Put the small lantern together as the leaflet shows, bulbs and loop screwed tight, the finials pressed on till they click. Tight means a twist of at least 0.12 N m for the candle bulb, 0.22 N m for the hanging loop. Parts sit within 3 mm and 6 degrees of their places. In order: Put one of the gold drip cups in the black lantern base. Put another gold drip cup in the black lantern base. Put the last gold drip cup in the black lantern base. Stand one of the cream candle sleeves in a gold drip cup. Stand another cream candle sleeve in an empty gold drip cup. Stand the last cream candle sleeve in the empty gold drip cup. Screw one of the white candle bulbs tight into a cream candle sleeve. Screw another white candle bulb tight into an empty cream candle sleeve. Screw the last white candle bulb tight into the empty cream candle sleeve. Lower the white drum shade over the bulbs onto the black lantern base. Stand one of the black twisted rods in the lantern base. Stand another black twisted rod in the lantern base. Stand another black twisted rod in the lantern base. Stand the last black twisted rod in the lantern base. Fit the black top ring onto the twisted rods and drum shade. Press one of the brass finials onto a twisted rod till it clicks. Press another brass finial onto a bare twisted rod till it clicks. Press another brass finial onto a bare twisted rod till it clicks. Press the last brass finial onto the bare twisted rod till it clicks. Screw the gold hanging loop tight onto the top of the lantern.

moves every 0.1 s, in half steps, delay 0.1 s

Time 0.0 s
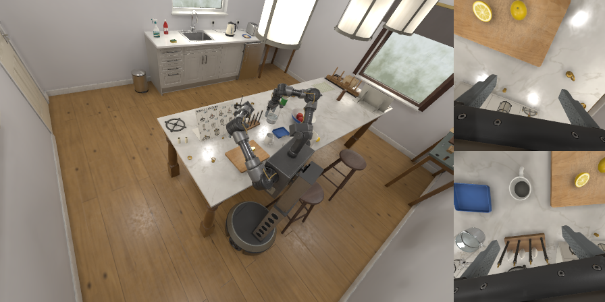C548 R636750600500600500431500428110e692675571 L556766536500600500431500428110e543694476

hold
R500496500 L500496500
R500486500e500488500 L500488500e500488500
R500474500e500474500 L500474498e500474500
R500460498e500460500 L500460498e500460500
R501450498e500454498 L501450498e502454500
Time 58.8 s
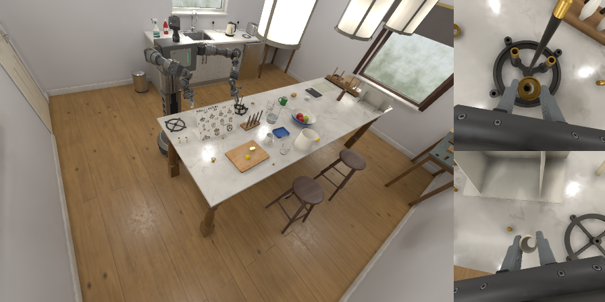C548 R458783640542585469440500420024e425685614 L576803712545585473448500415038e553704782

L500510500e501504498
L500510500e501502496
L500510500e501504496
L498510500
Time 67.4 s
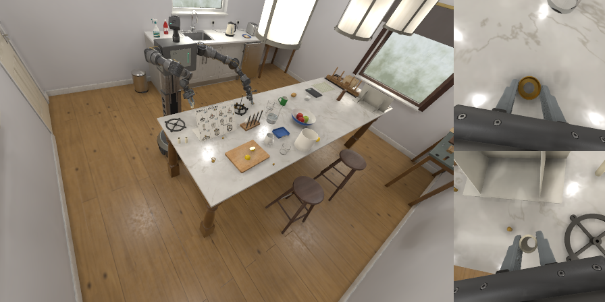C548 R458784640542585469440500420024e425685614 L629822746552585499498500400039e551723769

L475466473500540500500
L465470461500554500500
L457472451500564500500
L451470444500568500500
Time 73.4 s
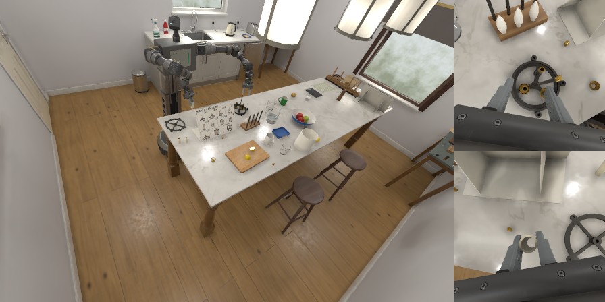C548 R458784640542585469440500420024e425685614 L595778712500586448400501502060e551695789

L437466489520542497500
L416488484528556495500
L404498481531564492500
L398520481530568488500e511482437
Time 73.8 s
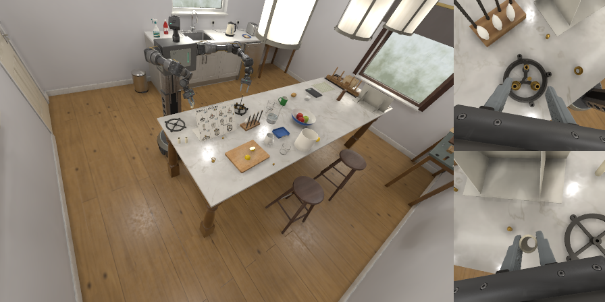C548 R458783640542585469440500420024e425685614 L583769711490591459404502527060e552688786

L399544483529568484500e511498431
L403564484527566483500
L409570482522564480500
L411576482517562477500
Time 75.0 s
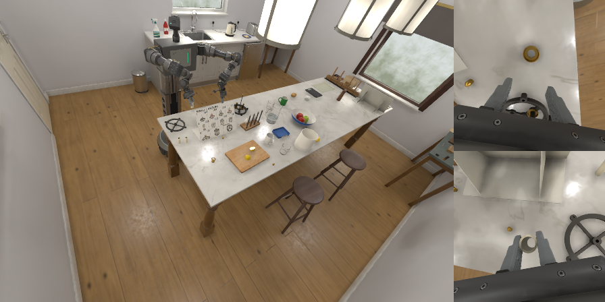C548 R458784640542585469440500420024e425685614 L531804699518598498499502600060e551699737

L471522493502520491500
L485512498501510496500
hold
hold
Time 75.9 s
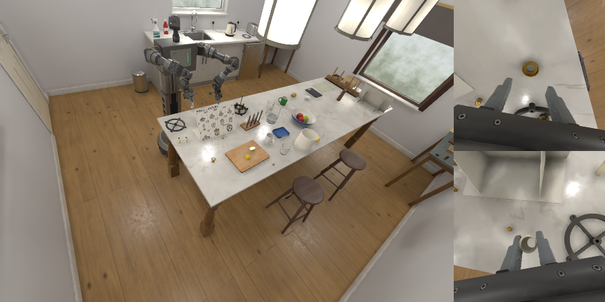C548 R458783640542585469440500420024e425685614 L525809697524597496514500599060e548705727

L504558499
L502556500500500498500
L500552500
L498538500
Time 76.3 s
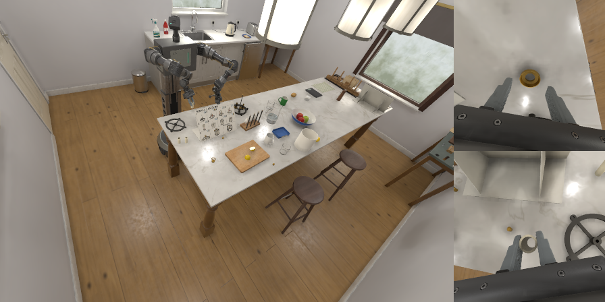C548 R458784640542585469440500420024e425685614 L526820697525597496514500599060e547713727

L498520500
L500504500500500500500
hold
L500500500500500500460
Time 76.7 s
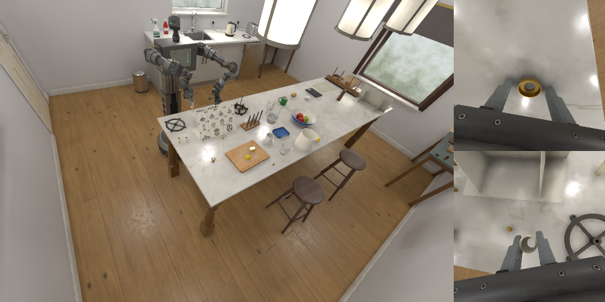C548 R458783640542585469440500420024e425685614 L525825697525597497514500599060e546717727

L498500500500500500460
L498500500500500500460
L500498500500500500460
L500498500500500500490
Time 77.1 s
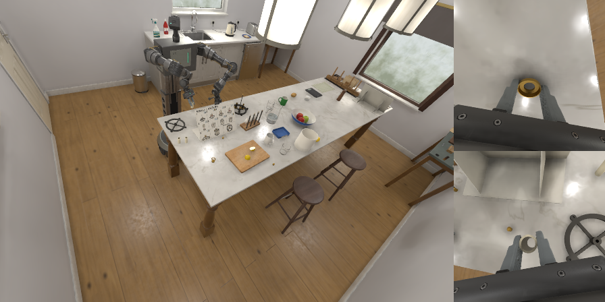C548 R458784640542585469440500420024e425685614 L525825697525597496514500599038e546717727

L500498500500500500490
L500500500500500500490
L500500500
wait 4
L508476500500496500500
L522452498500490500500
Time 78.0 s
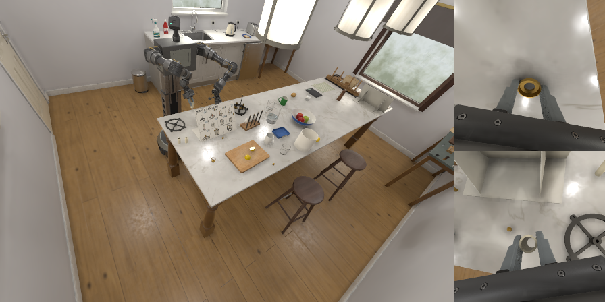C548 R458783640542585469440500420024e425685614 L525825697525597497514500599038e546717727

L555440498500476500500e518444520
L582446500500464500500
L601450499500456500500
L605452498500454500500
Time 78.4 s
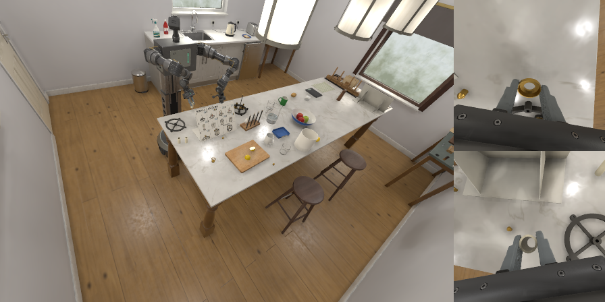C548 R458784640542585469440500420024e425685614 L537814696525597501496500600038e549708731

L607452497500454500500
L607450497500454500500
L607448497500454500500
L605450498500454500500
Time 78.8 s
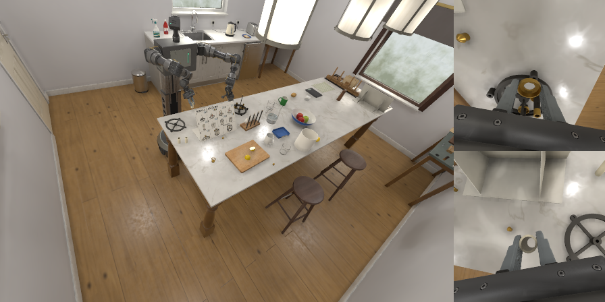C548 R458783640542585469440500420024e425685614 L558805696523597509465500594038e551701737

L605452498500454500500
L603454498500454500500
L586472499500462498500
L562496499500472498500
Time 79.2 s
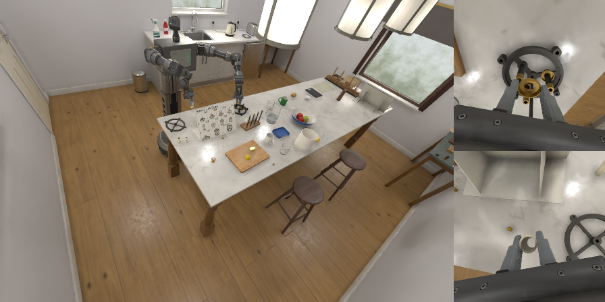C548 R458783640542585469440500420024e425685614 L579795696518597515438500578038e551697735

L532526498501486498500
L514542498
L502536500
hold
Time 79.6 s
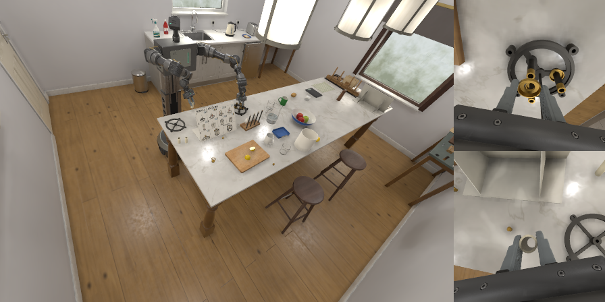C548 R458784640542585469440500420024e425685614 L585801695518597517431500572038e549702730

L498502500
hold
hold
L500502500
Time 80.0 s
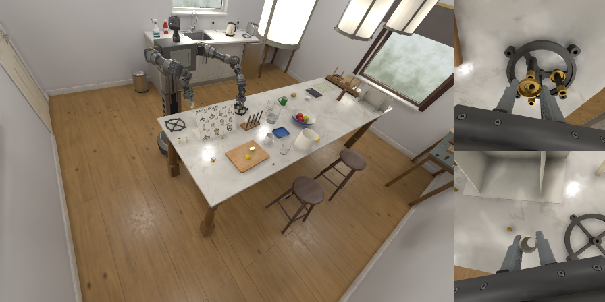C548 R458783640542585469440500420024e425685614 L585802695518597517431500572038e549703730

L500506500
L498510500
L498510500
L498510500
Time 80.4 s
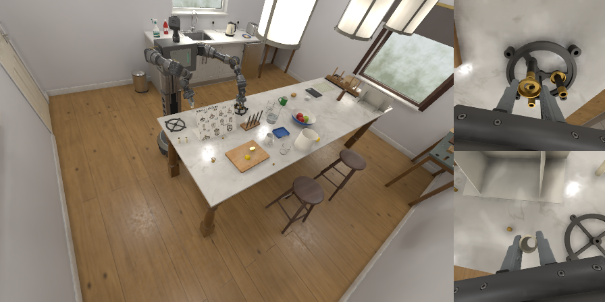C548 R458784640542585469440500420024e425685614 L585803695518597517431500573038e549704730

L498510500
L498510500
L500510500
L500510500
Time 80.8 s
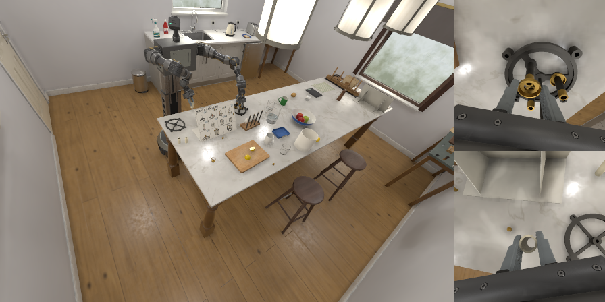C548 R458783640542585469440500420024e425685614 L585805695518597517431500572038e549705729

L500510500
L500510500
L500510500
L500500500
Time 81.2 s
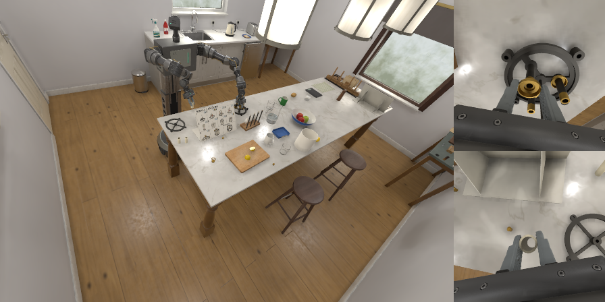C548 R458783640542585469440500420024e425685614 L585807695518597517431500573038e548707729

hold
hold
hold
hold
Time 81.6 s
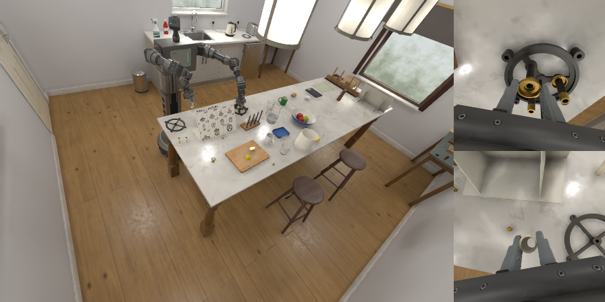C548 R458783640542585469440500420024e425685614 L585807695518597517431500573038e548707729

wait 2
L499498502
L499494502
hold
L500500500
L500508500501498498500
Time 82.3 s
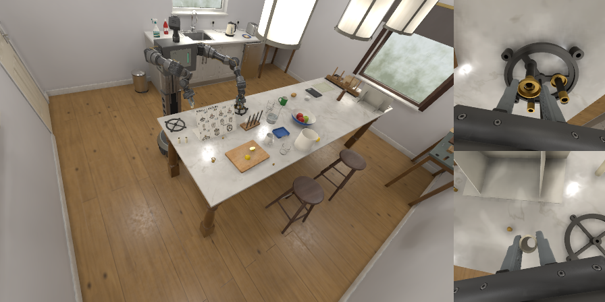C548 R458783640542585469440500420024e425685614 L585806696518597517431500572038e548706729

L500512500
L500508500500500500500
L500504500
hold
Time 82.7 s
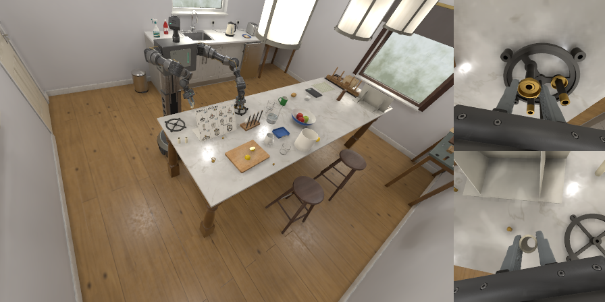C548 R458784640542585469440500420024e425685614 L585808696518597518431500572038e548707728

hold
hold
L500518500
L500538500
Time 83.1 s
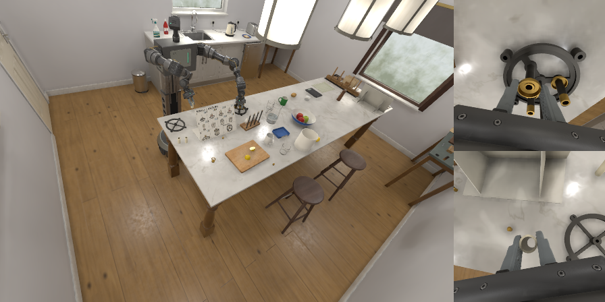C548 R458783640542585469440500420024e425685614 L585808696518597517431500572038e548708728

L498554500
L500554498
L500550498
L500544500
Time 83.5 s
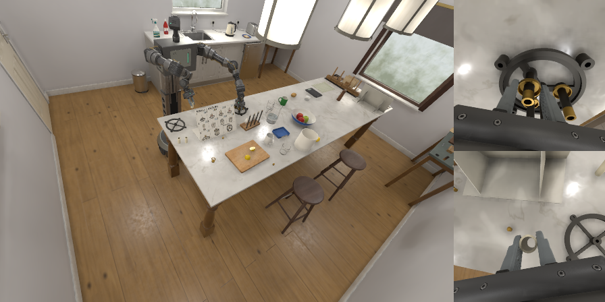C548 R458784640542585469440500420024e425685614 L585817696518597518431500572038e546714726

L500526500
L498512500500500498512
L500500498
L500498500500500500500
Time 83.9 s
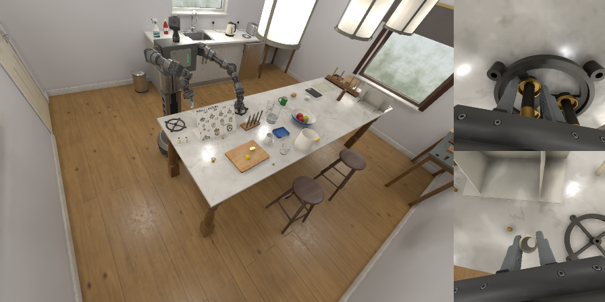C548 R458783640542585469441500420024e425685614 L585823696518597518431500572039e544719724

L500498500
hold
hold
L500472500
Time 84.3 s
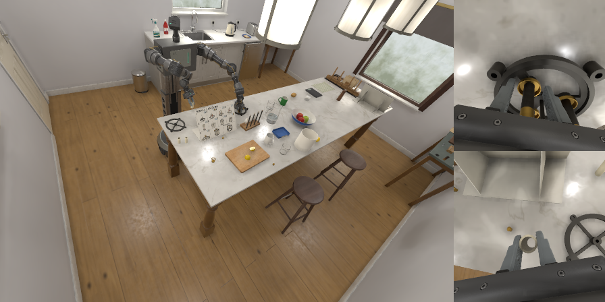C548 R458784640542585469440500420024e425685614 L585823696518597518431500572050e544719724

L500440500
L500406500
L499390502
L500378502
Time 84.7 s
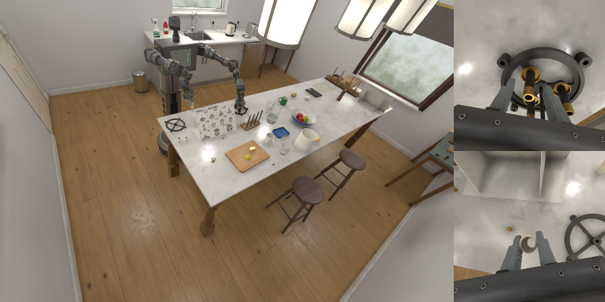C548 R458784640542585469440500420024e425685614 L585811695519597517431500572050e547711727

L500378500
L500378500
L498380499e502418514
L490382492499498504500e495412512
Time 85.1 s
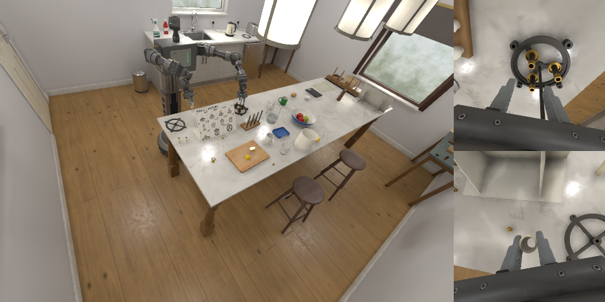C548 R458784640542585469440500420024e425685614 L585787695519597517431501572050e550695733

L475390484494498508500e492416510
L450412465486496516500e492430517
L431434449477494524500
L431456449477494524500
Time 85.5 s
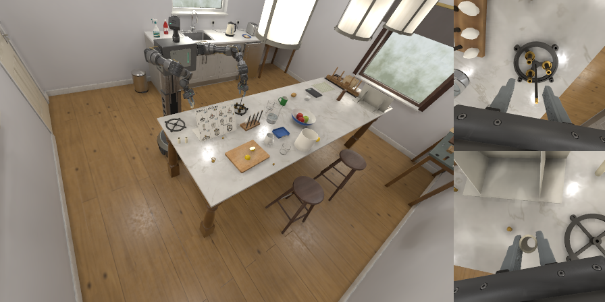C548 R458783640542585469440500420024e425685614 L578767691512599511430501571050e549679736

L448470460482496519500
L471484476488498511500
hold
hold
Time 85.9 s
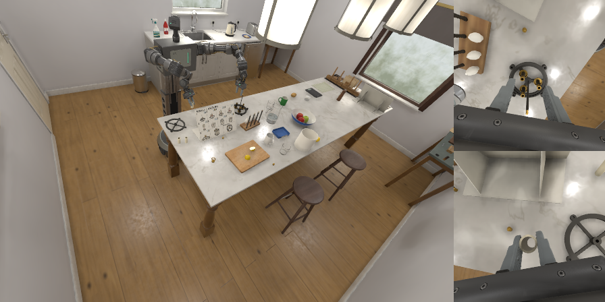C548 R458783640542585469440500420024e425685614 L569761684501600500428500569050e549676739

L498500499
hold
B497500503
B489500510
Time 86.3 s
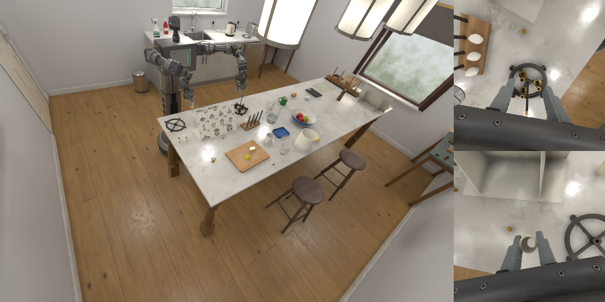C548 R458783640542585469440500420024e425685614 L569761684500600500428500569050e549676740

B477500522
L497496511500500500500 B465499533
R495494514 B454498544
L494494518 B445497551
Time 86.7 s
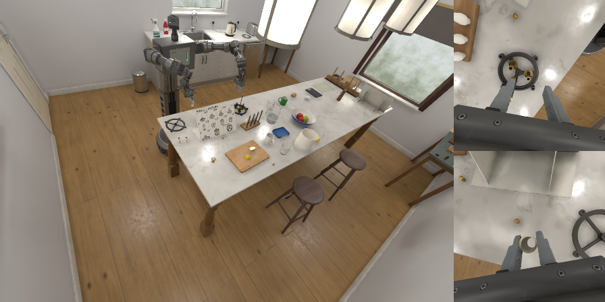C548 R458784652544585473447500416024e426685622 L566762703500600501423499564050e543676754

L493494512 B439497556
B435497559
B433496561
B434496562
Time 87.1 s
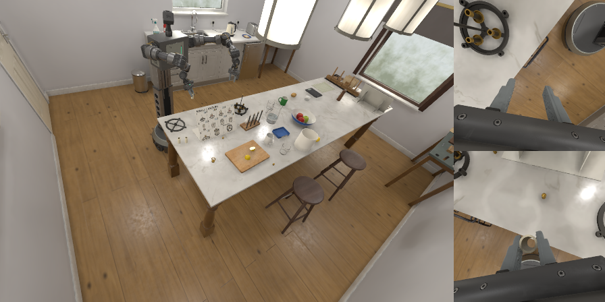C548 R453783684548585480461500408024e427685647 L550762753500600500414500550050e521676796

L498498500 B438497557
B444497550
B453498543
L502500493 B464499533
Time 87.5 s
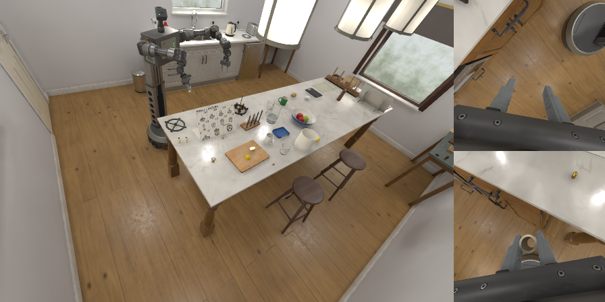C548 R443783712551585488477500403024e424685672 L527761797500600500406500535050e491676835

L507504488 B474499522
R506504490 L507504488 B487499512
L508504490 B501500507
R505502495 B515500514
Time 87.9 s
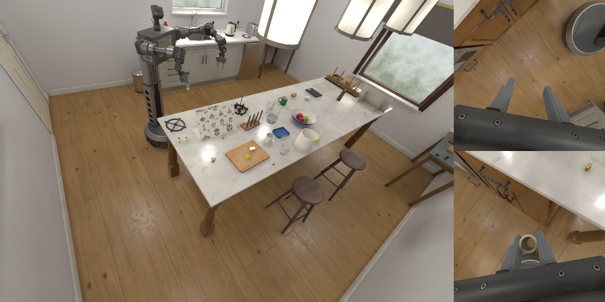C548 R438783721552585491483500402024e421685683 L517761810500600500405500530050e476676850

L507504496 B528500528
R508504500 L507506502 B540501541
L508506506 B550502551
B557503557
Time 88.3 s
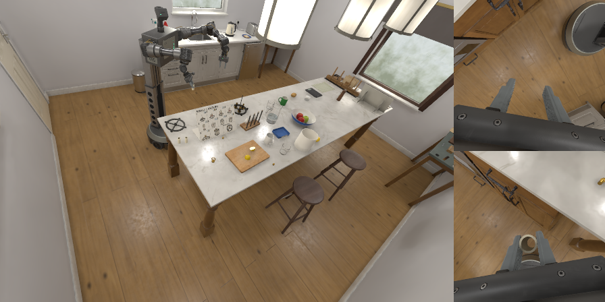C548 R454783723553585496491500400024e436685684 L526761818500600500402500522050e480676854

L503502505 B562503560
R502500501 B563503560
B559503557
B555503554
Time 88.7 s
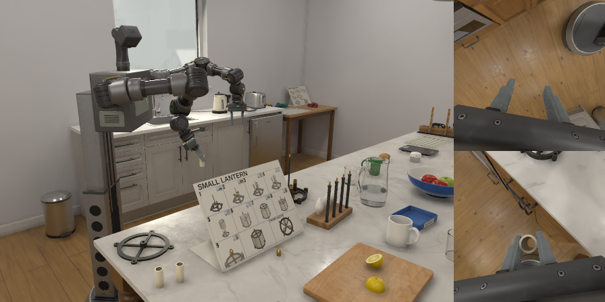C516 R473624665551585510520500402024e465525622 L515602778500600500400500493050e459516798

B546502545
B535501534
B521501521
R491496495 L493494493 B510500508
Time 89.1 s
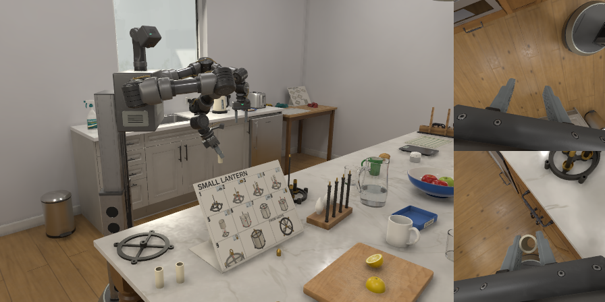C516 R493624680549585516531500405024e492525636 L521602796499600500402499481050e463516810

B506500490
B511500473
R501500492 L503498492 B519500457
B526499444
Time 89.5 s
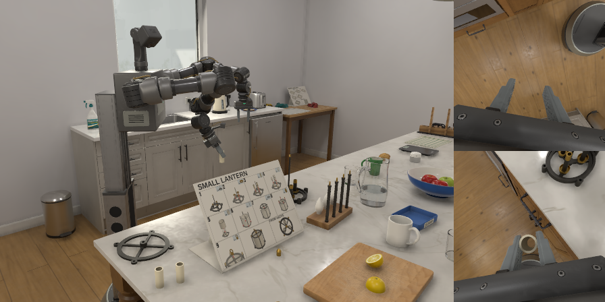C516 R494623675551585515528500404024e496525635 L526600790501600500401501485050e469516809

L518508496 B531499434
L509504495 B534498429
B533498429
R491496495 B531498434
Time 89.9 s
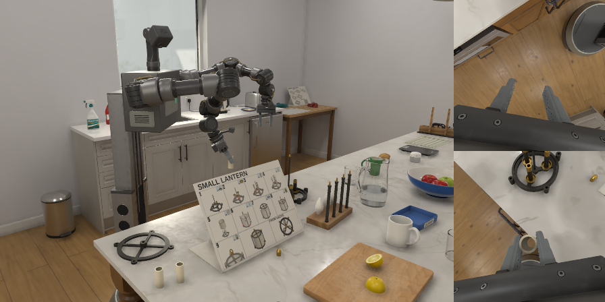C516 R506624653552585504509500400024e498525615 L560602759500600500400500504050e503516791

R492496497 B527499444
L494496503 B521499455
B514500470
L497500508 B506500487
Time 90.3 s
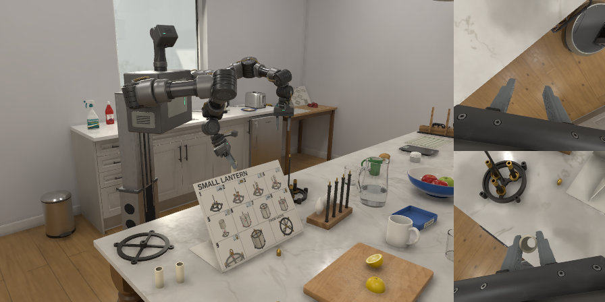C516 R509624633552585497493500400024e495525595 L579601730500600501402500519050e530516768

R497498508 L493498511
hold
hold
R500500498
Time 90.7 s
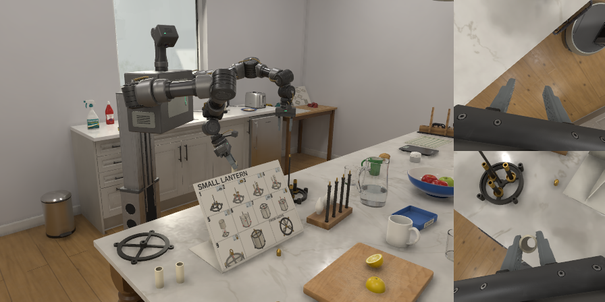C516 R508623633552585496492500400024e495526593 L579601729500600500402500520050e533516765

hold
hold
hold
hold
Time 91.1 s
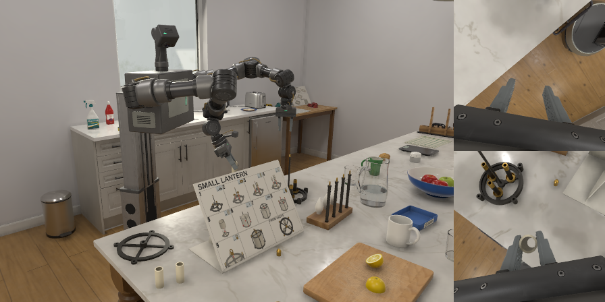C516 R509624632552585496492500400024e495526593 L580602729500600500402500520050e533516766

hold
hold
R527496506500502500500
R557490517
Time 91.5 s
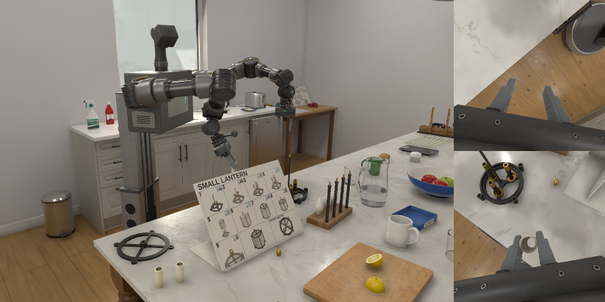C516 R509623633552585496492500400024e495526594 L579601729500600500402500520050e533516766

R585482529500504500500
R600478535500506500500
R610474538500506500500
R612474538502506500500e503490526
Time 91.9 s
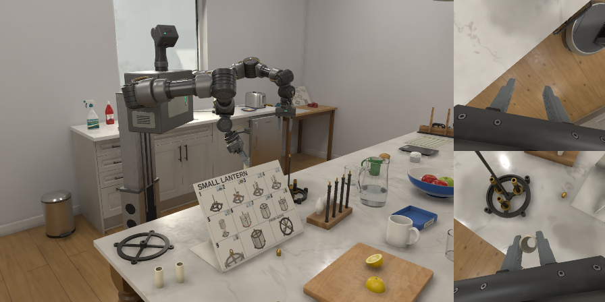C516 R526620638552585494489500401024e495525593 L579601729500600500402500520050e533516766

R614474537502506498500
R612476538500506498500
R610476538500504500500
R602478537500504500500
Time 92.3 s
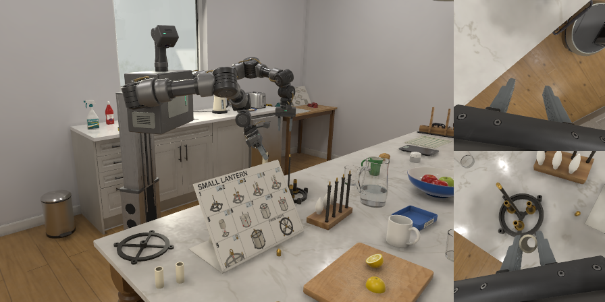C516 R548615646551585492485500401024e496524601 L579601729500600500402500520050e533516766

R583482529502504498500
R559488520
R531492508500502498500
hold
